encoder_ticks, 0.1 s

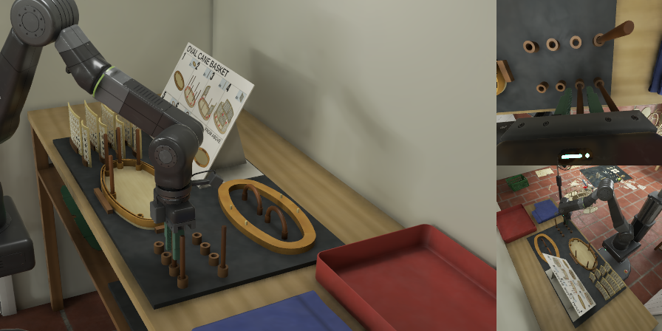R joints 47 42 74 0 63 -46, 389 -452 73, 0 0 -100, -3 -100 0, 28. Torso joints 372. Base. Camera -58 -1510 824, 45 78 -44, 87 -49 4
2585,2531,2891,2047,2769,1529,28,372,0,0,2048

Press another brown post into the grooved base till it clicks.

2585,2541,2897,2047,2752,1529,28,372,0,0,2048
